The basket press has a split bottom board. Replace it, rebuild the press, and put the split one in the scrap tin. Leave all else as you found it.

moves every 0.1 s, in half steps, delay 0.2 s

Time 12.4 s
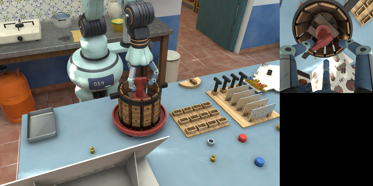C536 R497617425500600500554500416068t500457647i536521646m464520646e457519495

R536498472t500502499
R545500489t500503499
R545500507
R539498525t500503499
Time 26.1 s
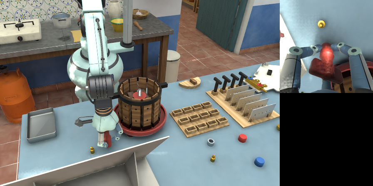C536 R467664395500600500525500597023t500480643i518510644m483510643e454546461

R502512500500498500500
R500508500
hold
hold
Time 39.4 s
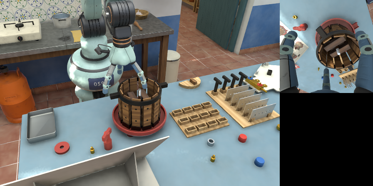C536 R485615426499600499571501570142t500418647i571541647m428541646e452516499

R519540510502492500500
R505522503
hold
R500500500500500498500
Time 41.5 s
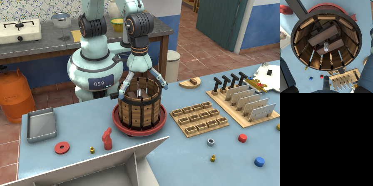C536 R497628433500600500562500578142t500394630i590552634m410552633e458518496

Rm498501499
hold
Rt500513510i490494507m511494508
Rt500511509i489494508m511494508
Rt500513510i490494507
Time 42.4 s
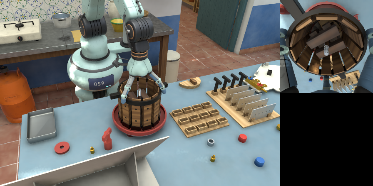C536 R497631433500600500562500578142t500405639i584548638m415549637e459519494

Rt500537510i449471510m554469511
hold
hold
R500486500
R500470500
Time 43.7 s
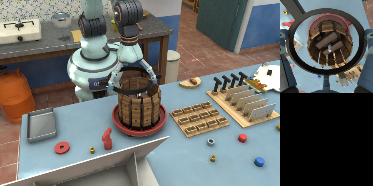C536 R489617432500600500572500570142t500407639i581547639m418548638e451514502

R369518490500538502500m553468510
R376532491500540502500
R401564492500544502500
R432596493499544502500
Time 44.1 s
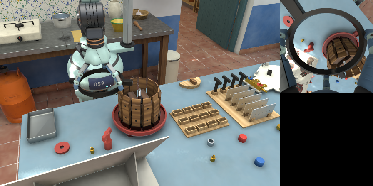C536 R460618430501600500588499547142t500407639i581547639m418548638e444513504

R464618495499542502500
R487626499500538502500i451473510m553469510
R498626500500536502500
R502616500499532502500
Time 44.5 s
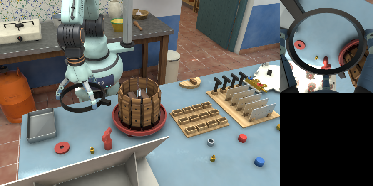C536 R441635428501600500599499516142t500406639i580546639m417547638e441517493

R502588500498524500500
R500560502498516500500
R500530502498508500500
hold
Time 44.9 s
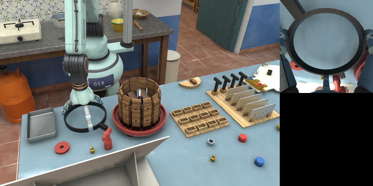C536 R440663428500600500599500489142t500406639i580547639m417547638e441528476

hold
Rt499536510i452473510
R500500502
R500506502
R500512502500498500500
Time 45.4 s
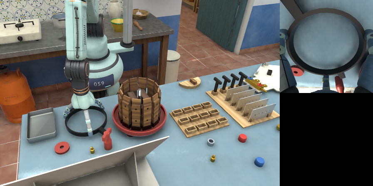C536 R440667428500600500599500485142t500406639i580547639m417547638e442530474

R500514500500496500500
R500512500
R500506502498498500500
Rt499537510i453473510m554469510
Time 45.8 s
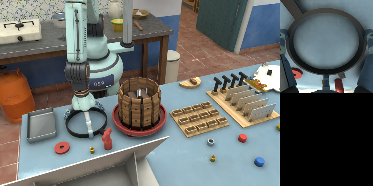C536 R440670428500600500599500487142t500406639i580547639m417547638e442531472

Rt499537510
Rt499536510
R500498500500500500500t499537510
Rt499537510
Rt499536510
Rt499536510
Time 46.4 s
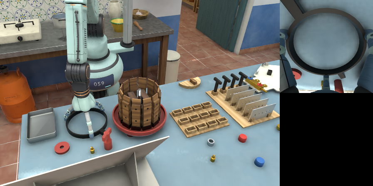C536 R441670428500600500599500487142t500406639i581547639m418547638e442532472

R500498500t498536510
Rt498537510
Rt498537510
Rt498537510i454473510
Rt498534510i456474510m551470510
R500500500t499516506i479488509m524486510
Rt500499500i500501500m499500500
Rt500498498i502501498m498501498
Rt500496497i503502497m496502497
Rt500488489i511507492m490506492
Ri513508491m489507492
Rt500493494i508505495m495504496
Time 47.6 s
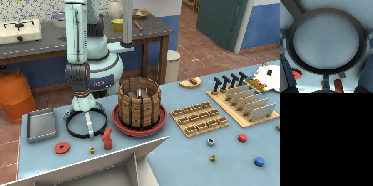C536 R441670428500600499599500487142t500403636i584548636m414549636e442532472

Rt500500501i500499500m501500501
R500486500t500513511i489494508m511494508
R500464502500496500500i490494507m511494508
R500436502500480500500t500513510i490494508m510494507
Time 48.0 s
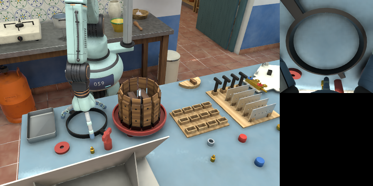C536 R441670428500600499599500487142t500393629i594554630m407554631e442532472

R500410500498460500500t500511507i492495506m507496505
R500392500498442500500t500510506i488493508m511493508
R503380503500432500500t500510506i488493508m510494508
R519380510500426500500t500507504i490494506m510494506
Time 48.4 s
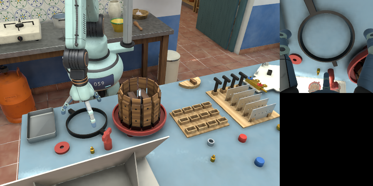C536 R441657428500600498600500503142t500408641i582547639m418547639e441524481

R540386521499420502500t500506502i491495503m511494503
R566406533499418502500t500506501i491495501m512493501
R588428544500420502500t500505500i489494500m511494500
R602446550500424502500t500505500i490494500m510494500
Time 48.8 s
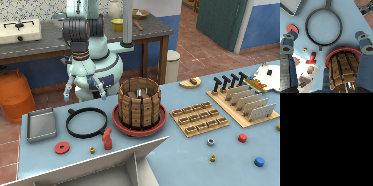C536 R447629431500600497579502561142t500420647i568539647m432539647e442514500

R606458551500430500500t500509500i490494500m510494500
R609464555500428500500t500510500i490494500m510494500
R611470554500426500500t500509500i490494500m510494500
R599490547498426500500t500508500i490494500m510494500
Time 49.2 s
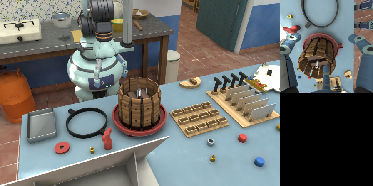C536 R468617442500600496533504594117t500429647i556532647m445532647e443509514

R580518539498426500500t500508500i490494500m510494500
R552536526500438500500t500508500i489494500m510494500
R526542512500456500500t500509500i489494500m510494500
R509532504500476500500t500510500i489494500m511494500
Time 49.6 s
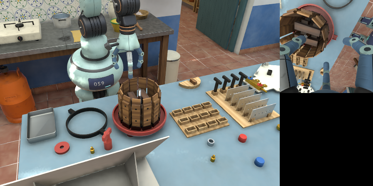C536 R488617452501600495479505598092t500439647i544525647m457525647e445509517

R502516501t500510500i490494500m511494500
Rt500509500i490494500m511494500
Rt500511500i489494500m511494500
Rt500512500i491495500m505497500
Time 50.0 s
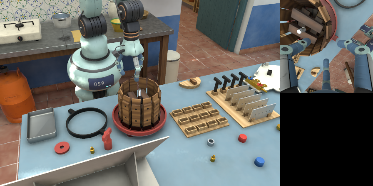C536 R490622452501600495464505593066t500451647i532519647m468518647e447510514

Rt500512500i495497500m505497500
Rt500513500i497498500
Rm501500500
Rt500510497i487492495m514492495
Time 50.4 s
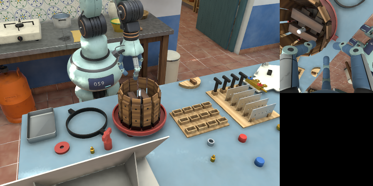C536 R490622452501600495464505593045t500463647i523513647m476514647e447510514

Rt500505500i499500500m501500500
Rt500510497i489494495m512493495
Rt500500501i506503502m494503502
hold
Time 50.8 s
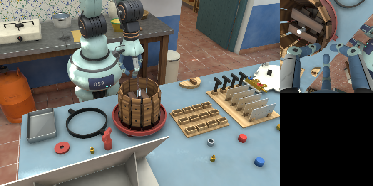C536 R490622452501600495464505593027t500475646i517510645m483510645e447510514

Ri507504503
hold
Rm499501500
hold
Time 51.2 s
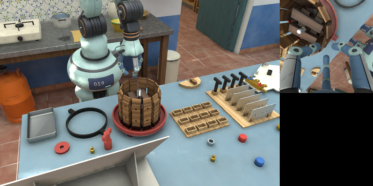C536 R490622452501600495464505593033t500475646i521512647m479512647e447510514

R500512500
R500532500
R500548500500498500500
R500554500
R500552500
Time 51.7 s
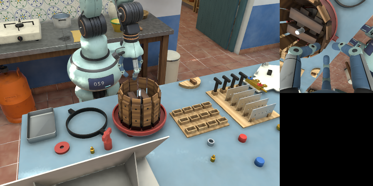C536 R490625452502600495464505593034t500475646i521512647m479512646e448510512

R500548500t500501500i499499500m501500500
R500534500t500505500i495497500m504498500
R500514500
Rt500505500i495497500m504498500
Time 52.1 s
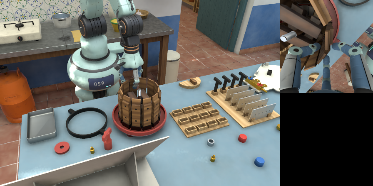C536 R490635452501600495463505593034t500475646i521512647m479512646e452513506

Rt500505500i495497500m504497500
Rt500505500i495497500m504497500
Rt500502500i497499500m504497500
Rt500499500i500500499m504497500
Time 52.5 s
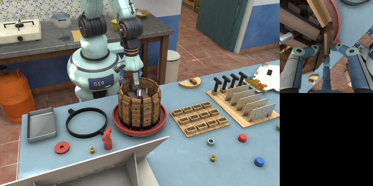C536 R489638453502600495463505593023t500481647i516509647m483510646e453513505

Rm505497499
R500488500m505497499
R500470500t500502499i499499499m501499499
R499454502t500517492i482489490m515490490
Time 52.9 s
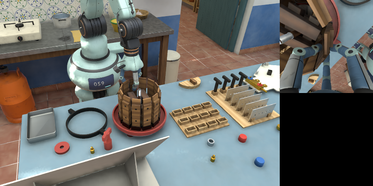C536 R490638452502600495463505593019t500480647i514509647m486508647e453513505

R498444507t500529484i469482477m528482477
R498430509t500534477i465478467m534478466
R498410507i473480474m528478471
R499390502i472479471m530479469
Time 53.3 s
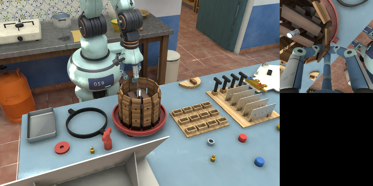C536 R489629453502600495463505593008t500482646i506507643m494507644e449511511

R500378500t500532479
R499372490502508500500i472479471
R497380474502524500500
R492418438502536501500
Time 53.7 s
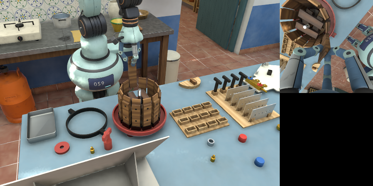C536 R489610454502600495464506593007t500484646i505507642m495507643e442508522

R488480398502540501500
R485522372502540501500
R484540368500538500500
R485544372498536500500
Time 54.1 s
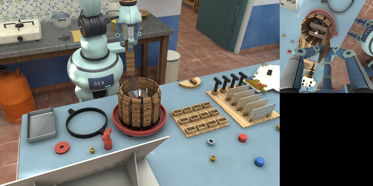C536 R487589441501600496486504599007t500484646i505507642m495507643e444509517

R484546374498536500500
R486558380498538500500
R487576386498540500500
R490598412498540500500
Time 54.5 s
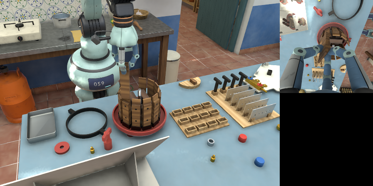C536 R484598413500600497514503599007t500484646i505507642m495507643e452518495

R494620444496540501500
R497626472496538501500
R499628490496536501500
R500608498498530500500
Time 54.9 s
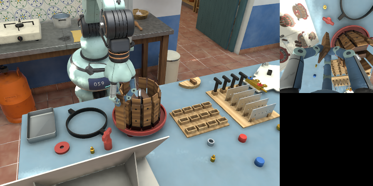C536 R482614395498600497539503592007t500484646i505507642m495507643e456531476

R500578500498520499500
R500544500498510499500
R500518502
R500504502500502500500
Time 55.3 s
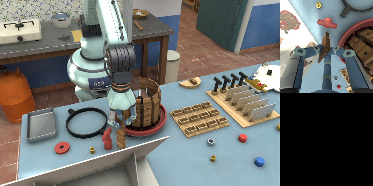C536 R482639393497600497560505580007t500484646i505507642m495507643e459538469

hold
hold
R500500500502498500500
R499498502505496497500
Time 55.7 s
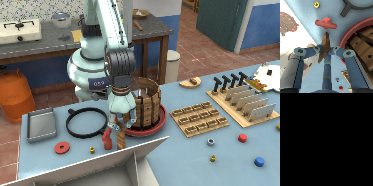C536 R482642393497600496563505578007t500484646i505507642m495507643e459539469

R498496500505498495500
R500498500503500497500
hold
hold
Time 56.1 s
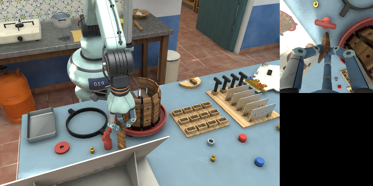C536 R482642394499600499562502579007t500484646i505507642m495507643e458539468

hold
hold
R498502500
hold
hold
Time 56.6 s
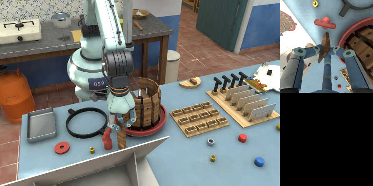C536 R482642394499600499562501579007t500484646i505507642m495507643e458539468

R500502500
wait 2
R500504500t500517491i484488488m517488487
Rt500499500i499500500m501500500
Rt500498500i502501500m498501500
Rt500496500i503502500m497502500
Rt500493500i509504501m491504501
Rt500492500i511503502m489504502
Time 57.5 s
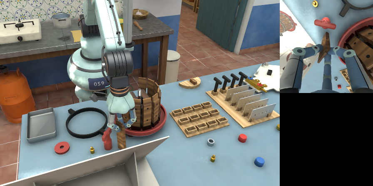C536 R482642394499600499562501579009t500482646i505508643m494508644e458539468

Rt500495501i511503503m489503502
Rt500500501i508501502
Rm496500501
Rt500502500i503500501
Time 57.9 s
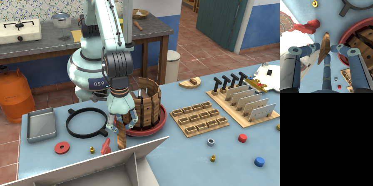C536 R481643394499600499562501579028t500474646i516511645m483512646e458540468

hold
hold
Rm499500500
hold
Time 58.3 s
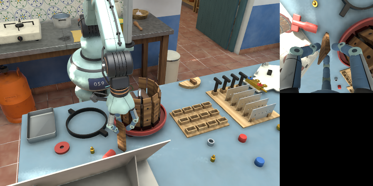C536 R481643394499600499562501579032t500476647i520512646m480512646e458540468

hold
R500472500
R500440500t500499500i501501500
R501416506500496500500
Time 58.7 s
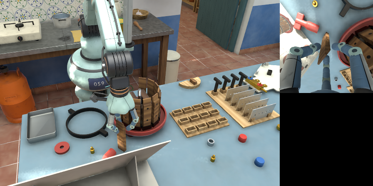C536 R481643394499600499562501579032t500476647i521512646m479512646e458540468

R504410517500492500500
R519426557498482500500
R532450601498474500500
R541470626499472502500
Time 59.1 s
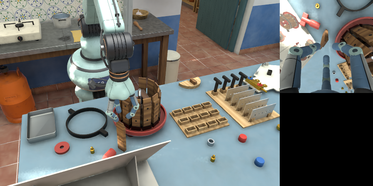C536 R482627395499600499559501581034t500475647i522513647m479512646e457533474

R541482634500472502500
R540488632500474500500
R540490630500474500500
R541496628500472502500
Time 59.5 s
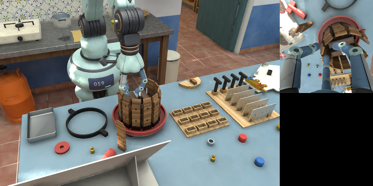C536 R490619420499600496542504591034t500475647i522513647m479512646e456519493

R538506616500474502500
R528520584500478500500
R514530548502484500500
R507522521502490500500
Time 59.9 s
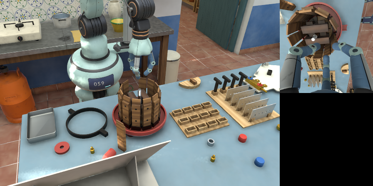C536 R498618447499600494523506597034t500475647i522513647m479512646e452512509

hold
R500502502
hold
R500504500
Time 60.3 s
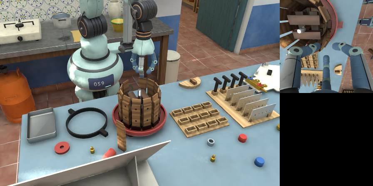C536 R501622454499600495515505599034t500475647i522513647m479512646e452511511

R500516498
R500530500
R500540500
R500542500
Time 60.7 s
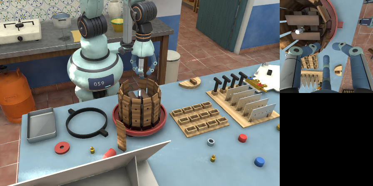C536 R500624454499600495515505599034t500475647i522513647m479512646e452512510

R500540500
R500534500t500505500i496497500m504498500
R500518500
R500506500t500505500m504498500
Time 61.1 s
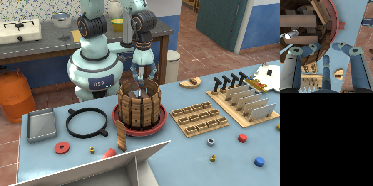C536 R500633454499600495515505599034t500475647i522513647m479512646e456514506

Rt500505500i496498500m504498500
Rt500505500i496498500m504498500
Rt500505500i496498500m504498500
Rt500501500i499499500m501499500
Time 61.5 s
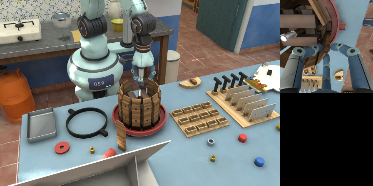C536 R500635454499600495515505599023t500481647i517510647m483510647e457514505

Rt500513493i484490491m515490491
R500498500t500525484i471482477m529482477
R500484500t500533476i463477465m536478466
R500466502i472480471m528479471
R501456506t500532478i473479473m527479472
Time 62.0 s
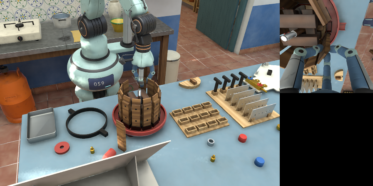C536 R500635454499600495515505599009t500484646i507508643m493508643e457514505

R501456512
R505466536
R516478554
R549492537
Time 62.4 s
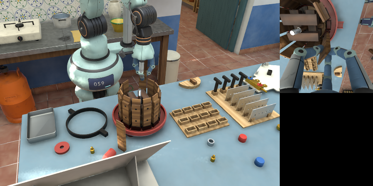C536 R501626455500600495515505599007t500485645i505509642m495509642e453512510

R581504508502500501500
R606514485
R610524478504500499500
R598542481
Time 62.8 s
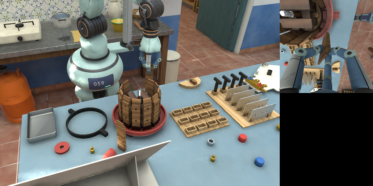C536 R510624462499600495515505599007t500485645i505509642m495509642e456512511

R575558485
R545558490
R519548495
R503526497
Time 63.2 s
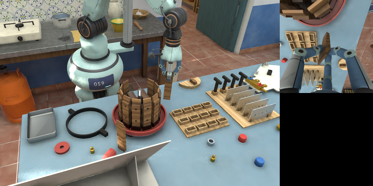C536 R531632458498600497515503599007t500485645i505509642m495509642e472521501

hold
hold
hold
R500508500501500498500
